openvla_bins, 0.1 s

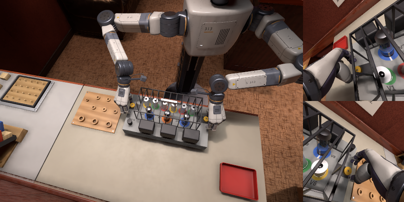R -123 33 867, 13 50 86, -31 84 -44, 41, tips 13 17 125, 24 73 126, 6 72 125, -10 40 66, -21 39 60. L 291 107 809, 8 45 89, -3 -89 45, 40, tips 10 -17 124, 24 -72 125, 6 -73 125, -10 -40 66, -21 -39 60. Base. Camera 854, -4 -47 -88

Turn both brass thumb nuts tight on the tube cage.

129 128 128 128 128 128 99 128 129 128 128 128 128 128 128 128 128 128 128 128 128 128 128 128 128 128 128 128 66 128 128 128 128 128 128 128 128 128 128 128 128 128 128 128 128 128 128
